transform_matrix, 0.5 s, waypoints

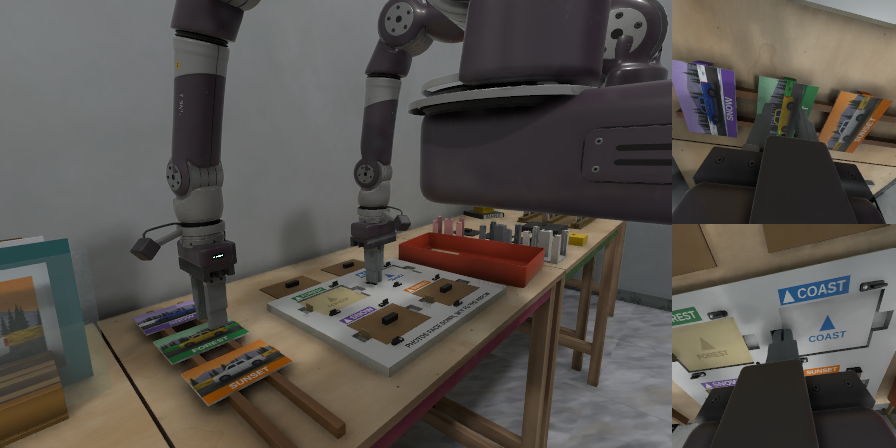R 419 -86 30, -1 0 -100, 0 -100 0, 2. L 465 261 47, -1 0 -100, -100 0 1, 34. Base. Camera -60 475 300, 71 -67 -20, -69 -72 -3
right matrix: 1.000 -0.003 -0.006 0.419 -0.003 -1.000 0.003 -0.086 -0.006 -0.003 -1.000 0.030; gripper: 0.002
left matrix: 0.000 -1.000 -0.007 0.465 -1.000 0.000 -0.005 0.261 0.005 0.007 -1.000 0.047; gripper: 0.034
base: 0.000 0.000 0.000

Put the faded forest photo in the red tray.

right matrix: 1.000 -0.003 -0.006 0.419 -0.003 -1.000 0.003 -0.085 -0.006 -0.003 -1.000 0.040; gripper: 0.014
